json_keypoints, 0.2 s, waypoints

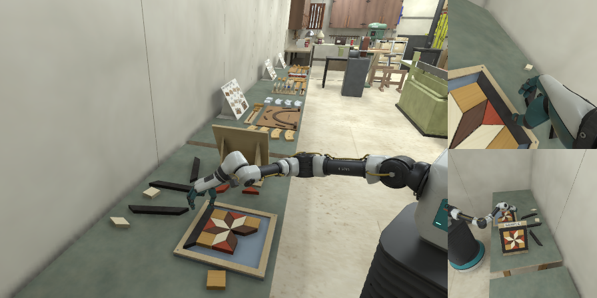R 508 -668 97, 13 -10 -99, 83 -53 16, 46, tips 15 17 124, 24 77 126, 6 77 126, -10 40 66, -21 39 59. Base. Camera 981 27 745, -58 -69 -43, -77 64 1
{"arm": {"points": [492.5, -656.5, 215.2, 480.2, -650.4, 91.6, 534.9, -685.3, 101.9], "thumb": [14.8, 16.6, 124.5], "index": [24.0, 77.4, 125.7], "middle": [6.5, 77.3, 125.7], "ring": [-9.9, 40.2, 65.6], "little": [-21.0, 39.3, 59.4]}, "base": [0.0, 0.0, 0.000]}

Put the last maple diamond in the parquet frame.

{"arm": {"points": [482.2, -700.8, 210.5, 463.7, -694.3, 87.6, 524.0, -719.4, 94.8], "thumb": [14.9, 16.5, 124.5], "index": [24.0, 78.0, 125.6], "middle": [6.5, 78.0, 125.6], "ring": [-10.0, 40.2, 65.3], "little": [-21.4, 39.3, 58.7]}, "base": [0.0, -0.1, 0.000]}
